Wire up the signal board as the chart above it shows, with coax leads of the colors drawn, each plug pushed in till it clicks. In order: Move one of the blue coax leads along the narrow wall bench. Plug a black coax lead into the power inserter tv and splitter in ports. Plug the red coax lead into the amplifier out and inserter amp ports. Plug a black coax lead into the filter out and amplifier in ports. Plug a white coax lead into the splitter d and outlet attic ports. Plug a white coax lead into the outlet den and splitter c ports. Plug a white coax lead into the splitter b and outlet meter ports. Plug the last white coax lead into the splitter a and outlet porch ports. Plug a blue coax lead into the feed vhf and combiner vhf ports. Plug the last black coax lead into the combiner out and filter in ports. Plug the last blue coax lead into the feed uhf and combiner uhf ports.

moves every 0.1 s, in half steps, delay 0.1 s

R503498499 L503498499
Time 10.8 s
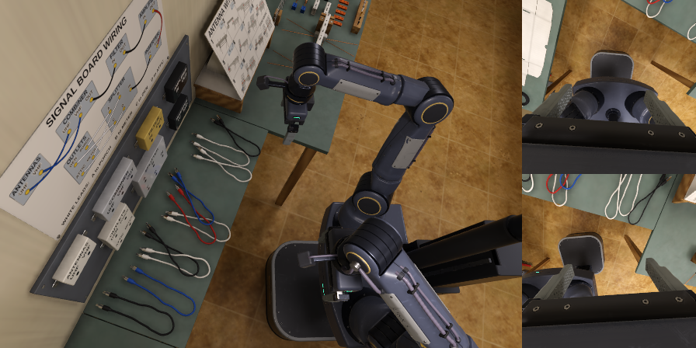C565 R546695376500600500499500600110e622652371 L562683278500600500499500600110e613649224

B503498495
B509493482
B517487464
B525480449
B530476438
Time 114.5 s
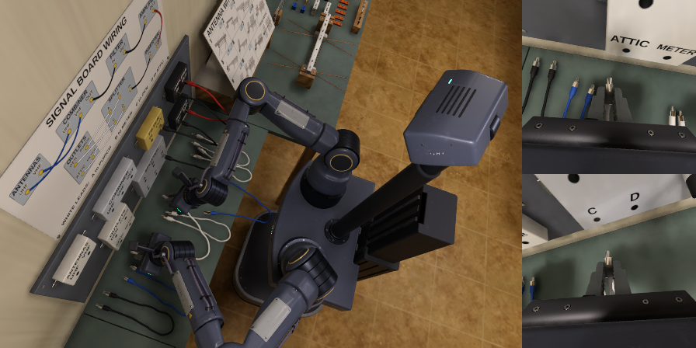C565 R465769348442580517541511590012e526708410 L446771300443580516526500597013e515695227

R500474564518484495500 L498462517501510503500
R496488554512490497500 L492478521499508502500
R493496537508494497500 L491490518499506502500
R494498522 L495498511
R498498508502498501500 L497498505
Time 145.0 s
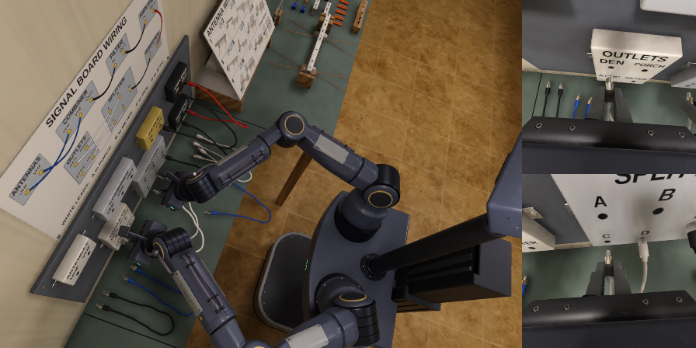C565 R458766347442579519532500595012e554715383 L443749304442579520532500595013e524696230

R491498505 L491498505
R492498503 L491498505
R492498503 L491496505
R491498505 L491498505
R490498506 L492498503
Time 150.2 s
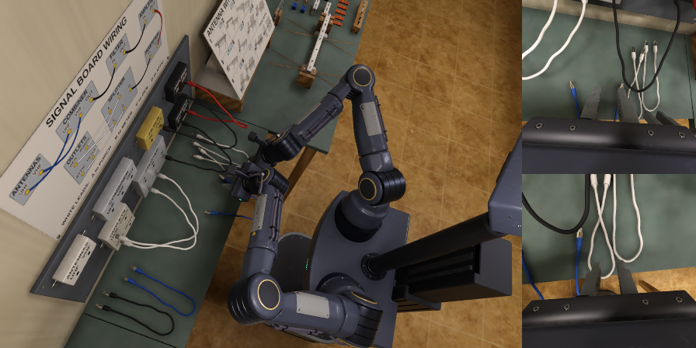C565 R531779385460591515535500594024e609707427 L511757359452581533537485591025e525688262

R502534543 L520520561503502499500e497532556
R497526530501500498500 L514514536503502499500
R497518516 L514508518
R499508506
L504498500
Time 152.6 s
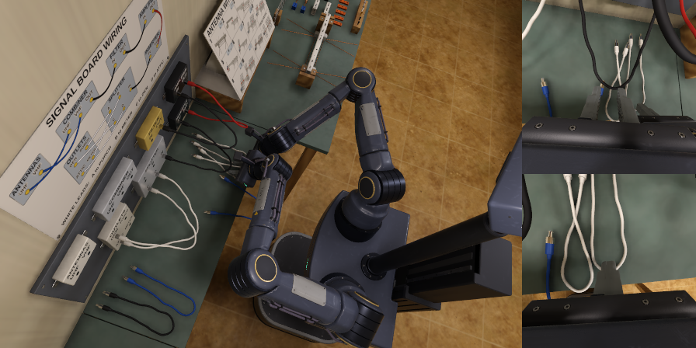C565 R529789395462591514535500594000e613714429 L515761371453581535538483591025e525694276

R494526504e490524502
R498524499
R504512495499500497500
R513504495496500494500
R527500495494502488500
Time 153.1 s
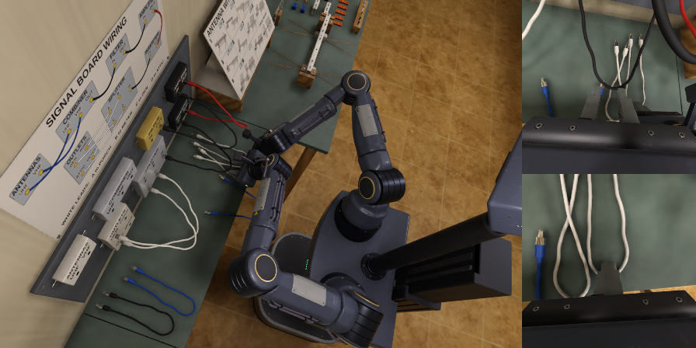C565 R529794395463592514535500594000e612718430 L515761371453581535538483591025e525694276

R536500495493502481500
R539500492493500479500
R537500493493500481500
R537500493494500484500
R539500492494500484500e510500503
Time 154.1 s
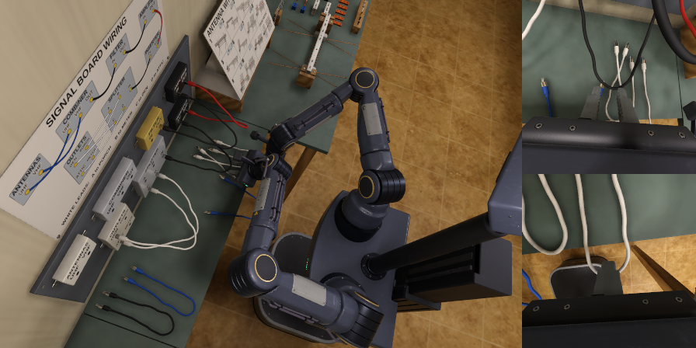C565 R551797392493600502536500593000e618713430 L515761371453581535538483591025e525694276

R549518490495500487500
R548518492494500488500
R550516493495500487500
R551512491497500488500
R554508490496500489500e523502502
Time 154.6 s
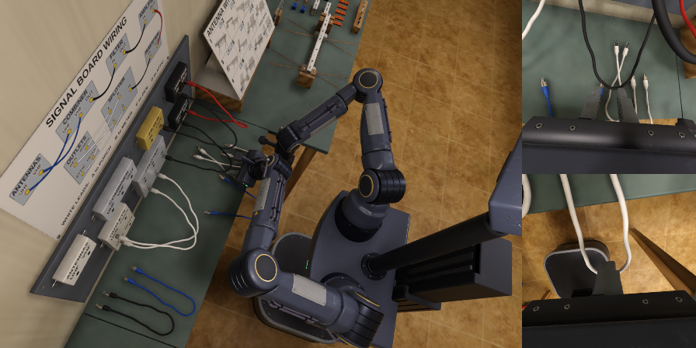C565 R562802391503600498536500593000e621715431 L515761371453581535538483591025e525694276

R546504491497500492500e525502503
R537502493e521498501
R517498497e512496499
R496494503
R484482506
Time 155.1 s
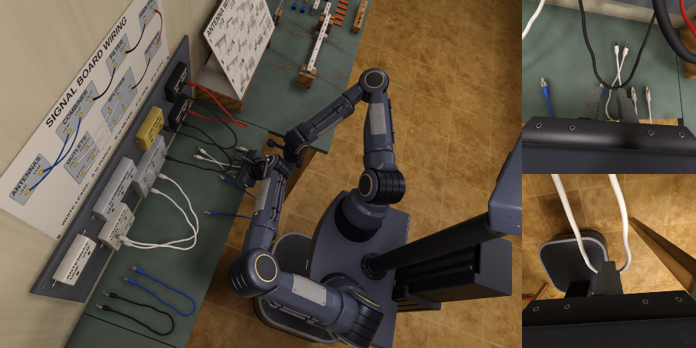C565 R571803390508600497536500593000e626714431 L515761371453581535538483591025e525695276

R487464505
R489450504
R487440505501500503500e508468493
R476446508503500508500e509476495
R468462516506500514500
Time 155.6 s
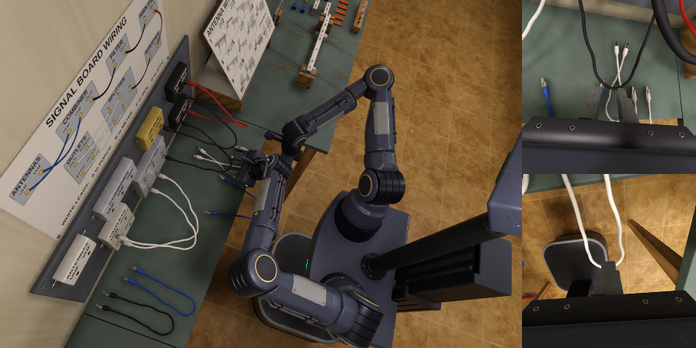C565 R567791391506600497535500593000e627708430 L515761371453581535538483591025e525694276

R458478522507500521500
R450488525509500527500
R444494529512500530500e508506502
R441496529514500531500e506516505
R441496529513500533500
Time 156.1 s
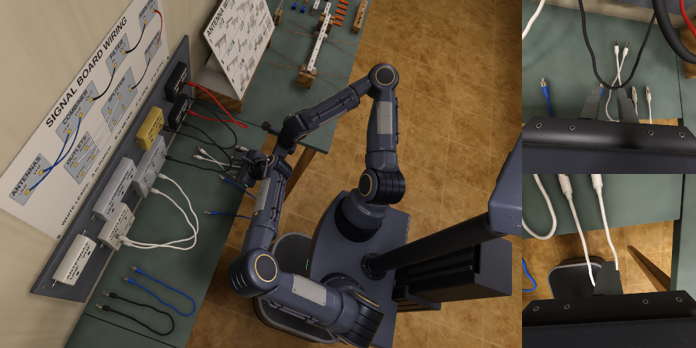C565 R552787399482598507535500594000e629707429 L515761371453581535538483591025e525694276

R441494529511500532500
R441494529511498532500
R443492530512498530500e505524507
R449492527513500528500e503532508
R456494521510500525500e501530507
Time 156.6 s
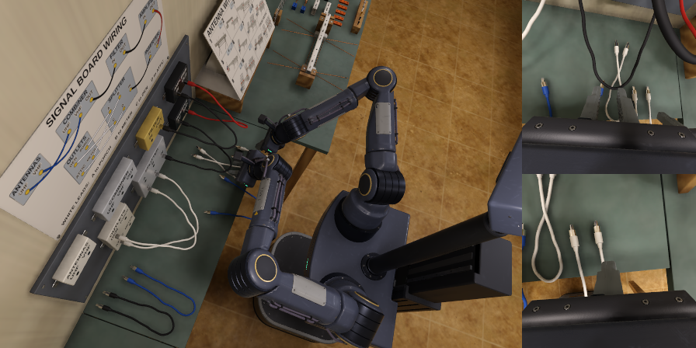C565 R537786408456588516535500594000e630712431 L515761371453581535538483591025e525694276

R466496515507500519500
R480496510505500513500
R489496504503500508500
hold
hold
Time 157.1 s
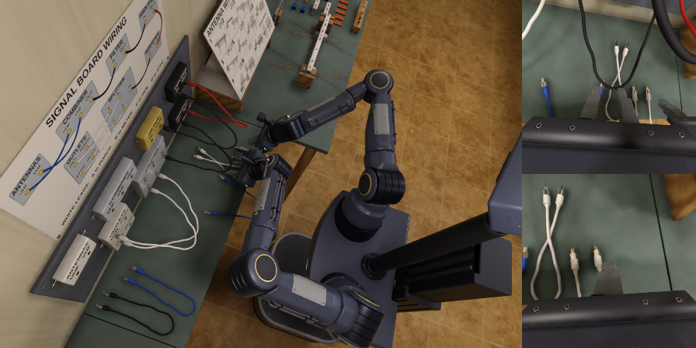C565 R532786410447582519535501594000e631716432 L515761371453581535538483591025e525694276

R501498498502500501500
hold
R501498498
hold
hold
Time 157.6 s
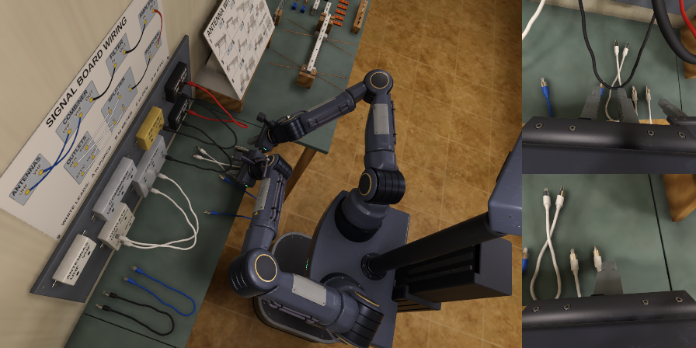C565 R531786410446582520535500594000e630716432 L515761371453581535538483591025e525694276

R501498498500500500522
hold
hold
hold
hold
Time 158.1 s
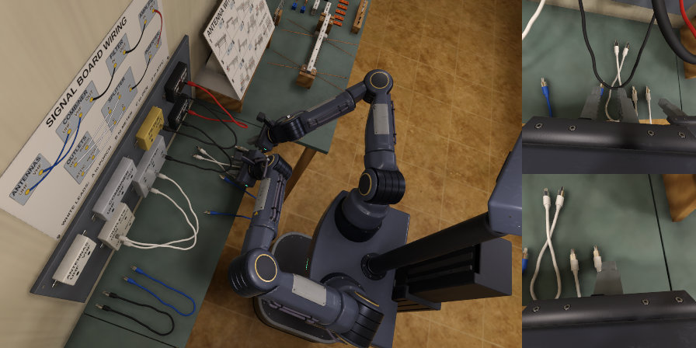C565 R531786410446582520535500594012e630716432 L515761371453581535538483591025e525694276

hold
hold
R496502494500498500500
R487506489500494500500
R478512485500490500500
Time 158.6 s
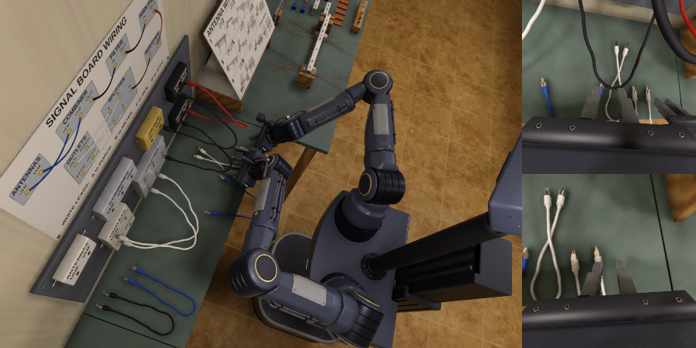C565 R531786410446582519534500594022e630716432 L515761371453581535538483591025e525694276

R476518482500488500500
R478522485500490500500
R484524492
R491522496
R496514498
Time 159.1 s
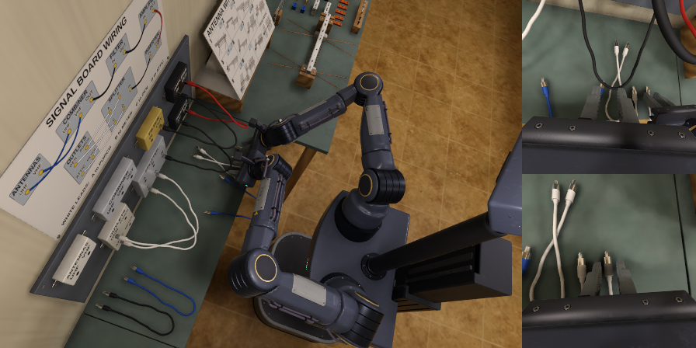C565 R525793407445582515527500596022e624721432 L515761371453581535538483591025e525694276

R498506499
hold
hold
R502498496
hold
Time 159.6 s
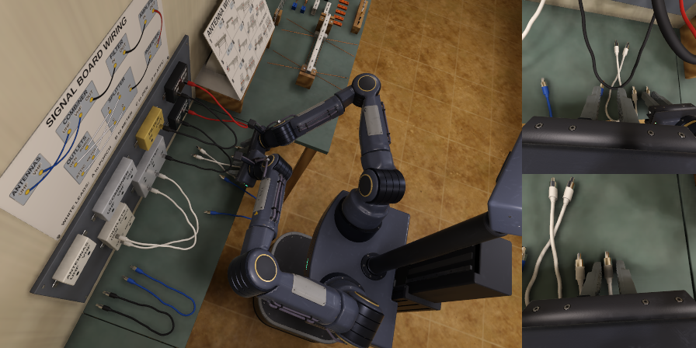C565 R525794407445582515527500596022e624722432 L515761371453581535538483591025e525694276

hold
R501498498500500500478 L501498498500500500497
hold
hold
hold
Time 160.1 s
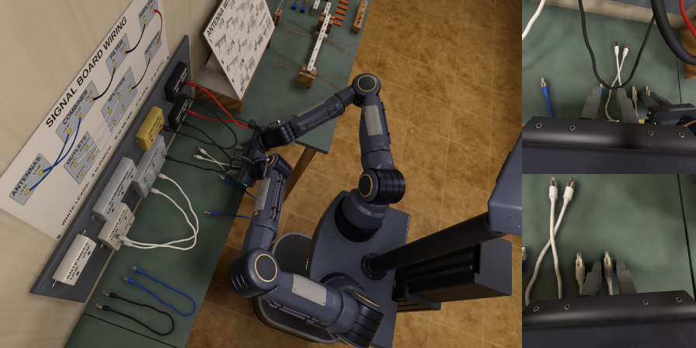C565 R525794407445582515527500596020e624722432 L515761371453581535538483591022e525694276

hold
hold
hold
R506492496 L505504503500498500500
R515480496 L511510510499496502500
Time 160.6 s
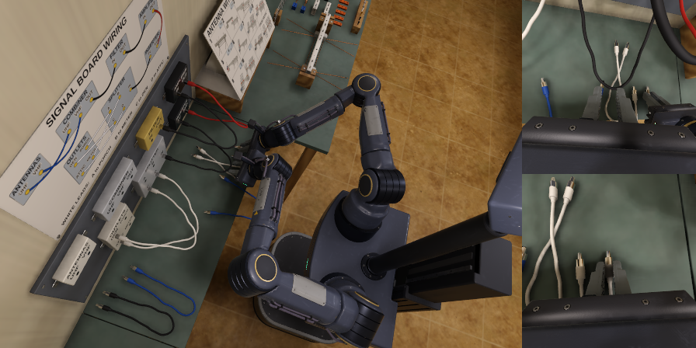C565 R525794407445582515527500596012e624722432 L515761371453581535538483591022e525694276

R523470502497502501500 L521518521496490503500
R528466511494506504500 L531524533492484503500
R526472528488510506500e552490498 L536534544489480504500
R521478544483514507500 L540544555489478504500
R518480555478518509500 L538554560488478503500
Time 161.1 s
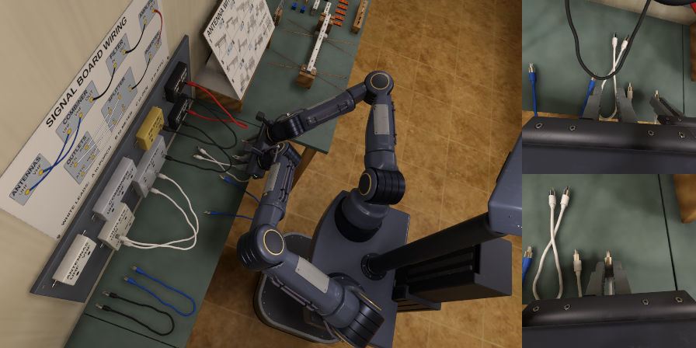C565 R531786413443581512533509594012e635717432 L523770382447582521524491597022e533699297

R519480558477520511500 L531556559488478503500e558558601
R520480556480520510500 L522554551492482503500e552562585
R518482551482518509500 L515550543495486502500
R511486537486512506500 L505536527496492503500
R508492524491508505500 L502526514497496501500
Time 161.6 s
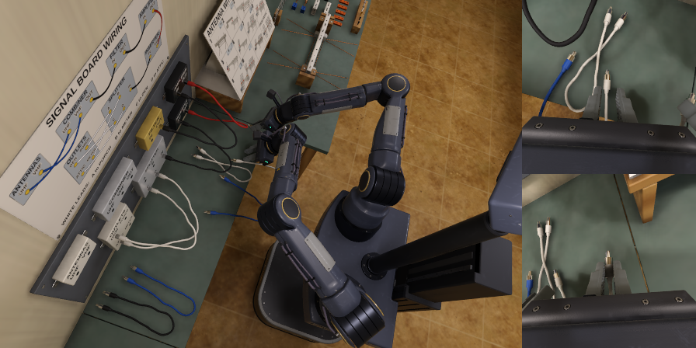C565 R535782427438578507546529584012e647717430 L528784394443582506510499600022e545713317

R505494513 L500514504
R503496504499502502500 L500504500500498500500
hold
hold
R501498498
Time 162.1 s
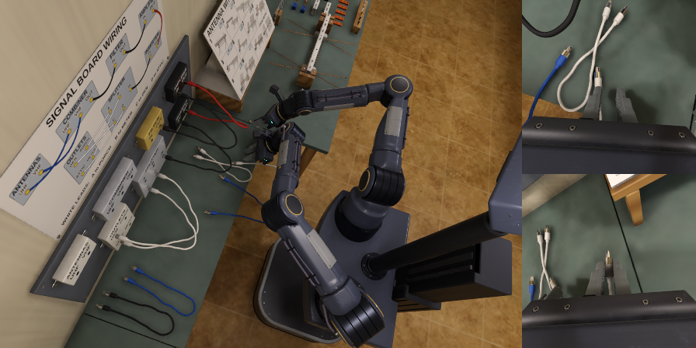C565 R536782429437577507547531582012e649718430 L528786395443582504508500600022e547715319

hold
hold
L503500495500496500500
L507502490500490500500
L509506486500486500500
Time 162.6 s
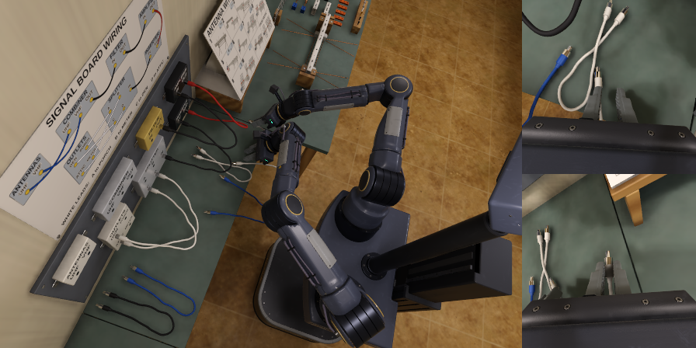C565 R536782429437577507547531582012e649718430 L528786395443582503506500600022e547715319

L510510485500484500500
L509522486500486500500
L507532490500490500500
L503530495
L501522498
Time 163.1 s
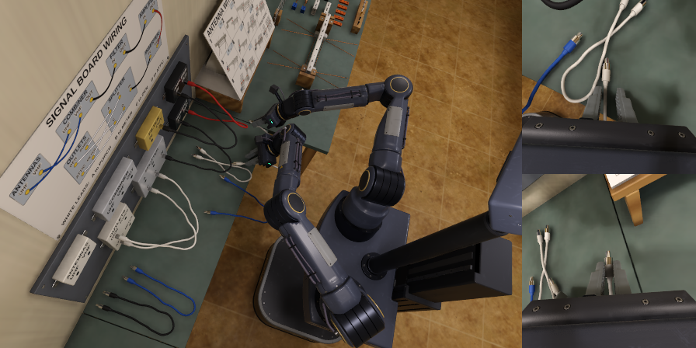C565 R536782429437577507547531582012e648718430 L530793392443582497495500600022e549719321

L493508505
L489502510
L480498508
L474496503e495514497
L470498497502500501500
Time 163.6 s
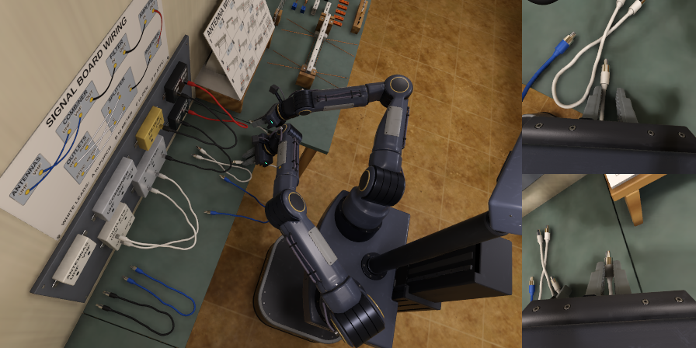C565 R536782429437577507547531582012e648718430 L527794394443582497495501600022e550721322

L472498493
L478498491
L484498492
hold
hold
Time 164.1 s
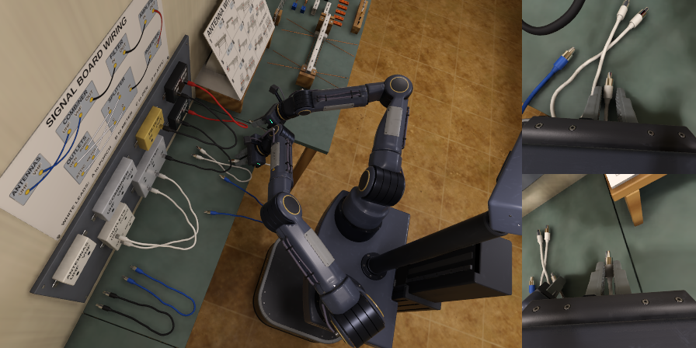C565 R536782429437577507547531582012e649718430 L521794393443582497495500600022e547722320

hold
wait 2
L495498496
L489498495
L491498496
hold
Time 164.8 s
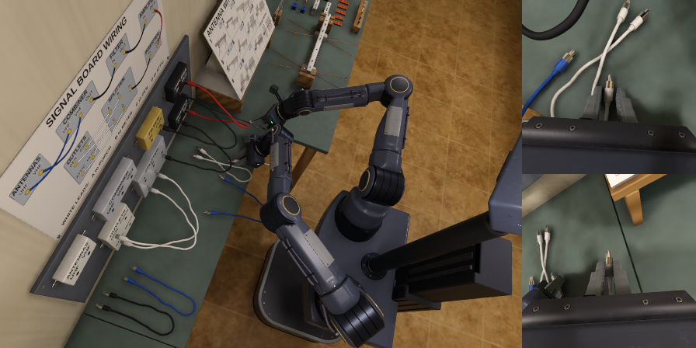C565 R536782429437577507547531582012e649718430 L520794393443582497495500600022e547722320

hold
hold
hold
L501498498500500500479
hold
hold
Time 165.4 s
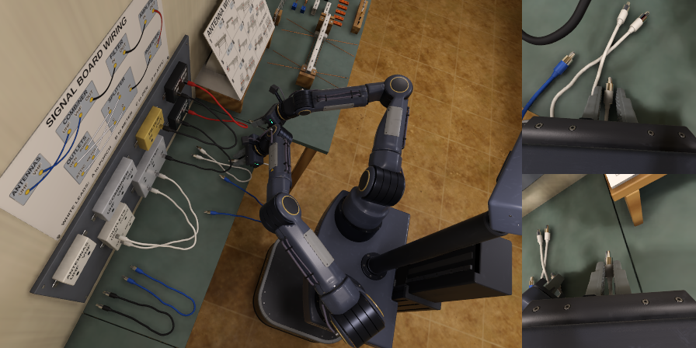C565 R536782429437577507547531582012e649718430 L519794393443582497495500600021e547722320

hold
hold
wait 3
R510498494 L510488494
R518496491501500498500e517502497 L520476490
R524490487e520496494 L525464485
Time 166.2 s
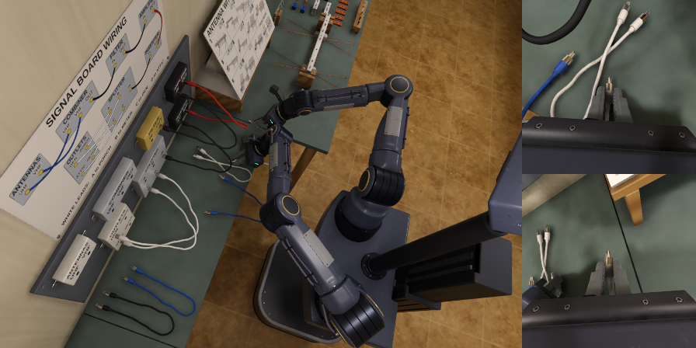C565 R536782429437578507547531582012e649717430 L520793393443582497495500600013e547721320

R526482479501498498500 L523458480497502501500
R522462468503498499500 L516444468496504500500
R514442453505496498500 L509430453494506499500
R504424440506496496500e495440487 L502420436493508501500e467440449
R496418429506496496500e485438486 L497422423491508500500
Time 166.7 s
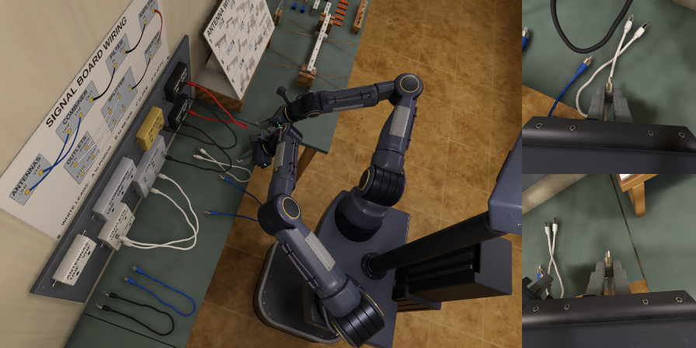C565 R542774422438578508546529584012e653710427 L524780386442582497498502600013e543710314

R492422421506496496500e474438485 L492430414491508500500
R488426414508494497500 L491434409490508502500
R483432412508494497500 L487444403490510502500
R479438410507494499500 L482452400488510501500e474452416
R472448406507494499500 L473462398488510501500e475460413
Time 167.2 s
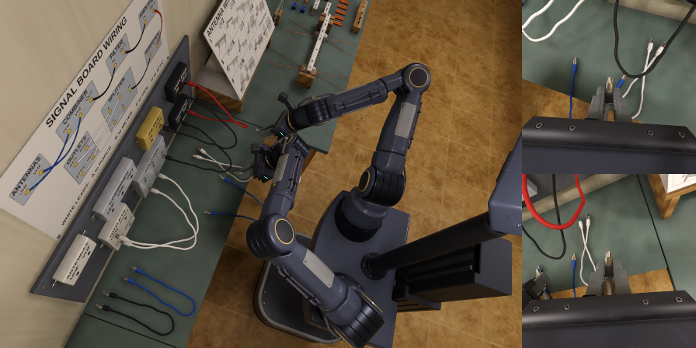C565 R539754402440579511544521587012e646692422 L522762364441581496507510599013e534693294

R463454402508494497500 L466470395490510502500e479462405
R453466404508496497500 L457480395490510502500e482468403
R446474410508496497500e389476477 L450488401490510502500e488476405
R433482417508494497500e377492479 L438496408490510502500e491484409
R424490423508494497500e374506475 L426504418490510502500e493492419
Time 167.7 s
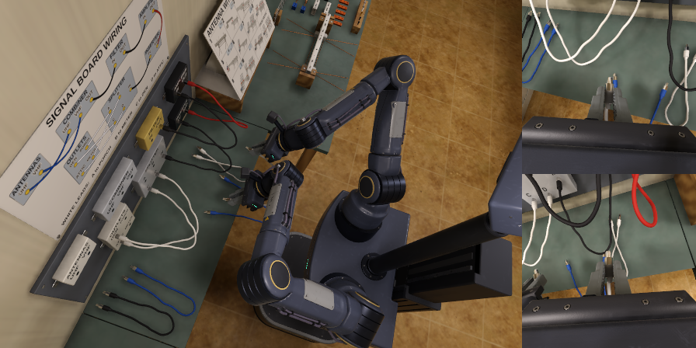C565 R526744375442580514540513591012e616681415 L511756335439579495517520597013e529683264

R410496432507494499500e372518471 L415510428489508504500e491500427
R407502444507494499500e382528468 L411512440492508503500e491508440
R403506458507494499500e392534466 L403514453494508504500e490514451
R398508467506496501500e401538461 L398516462494508504500e486522464
R395510478506496501500e413540460 L398518473494508504500e484528479
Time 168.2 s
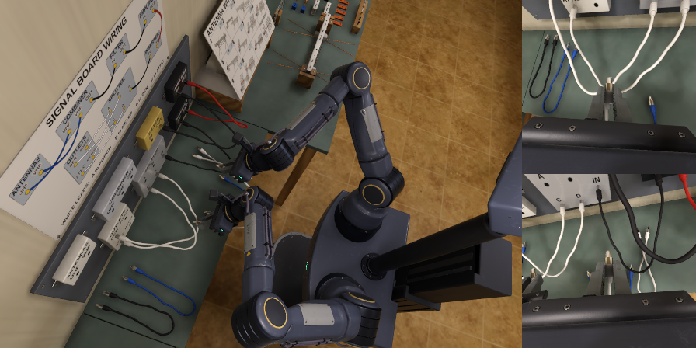C565 R504744361443580516536507593012e590686408 L489758320437577493523527593013e527684251

R392512488506496501500e420540459 L397518484496508505500e480532490
R393512495504496500500e427542458 L395516492496506503500e479538503
R395512501504496502500e434544457 L397514497496506503500e479540512
R412510508504496502500e448538461 L414514503496504503500e481538517
R429506510504498502500e458532467 L430510506496504503500e483534521
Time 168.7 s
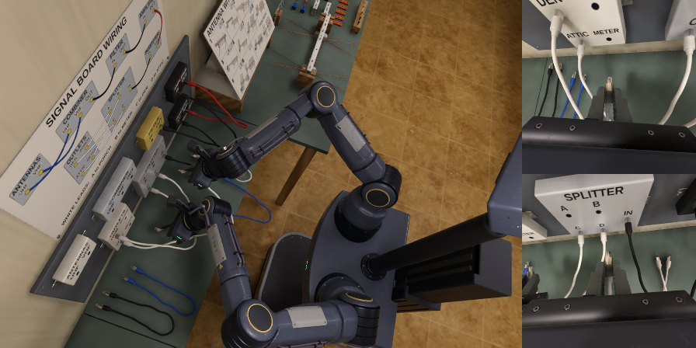C565 R476748358443580519533502594012e570696397 L461764315435576494529532590013e522693249

R451504510 L452506508e487528518
R469504509502498501500 L471504506499502502500
R486500506 L487500505
hold
R502498501
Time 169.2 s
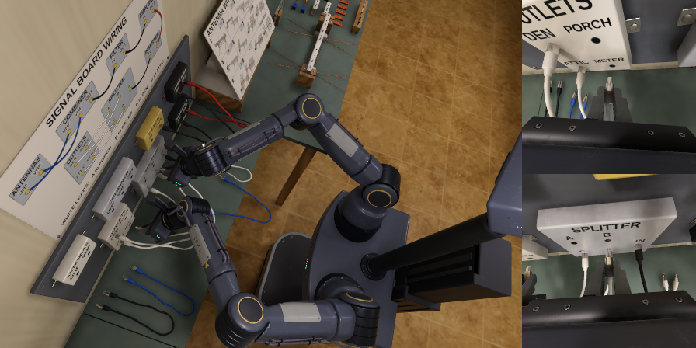C565 R463749360443580519532500595012e563701391 L448766317434575494530534589013e519698252

hold
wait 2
R504498502 L504498502
hold
L504498502
hold
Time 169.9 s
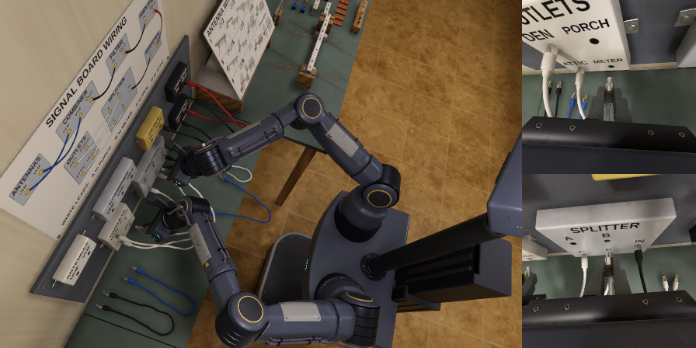C565 R463750360443580519532500595012e563701391 L449766317434575494530534589013e519698253

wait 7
R502498501 L500498500
R496498503 L496498503500502500500
R492498503 L494498504
R492498503500502500500 L491498505
R492498503 L491498505
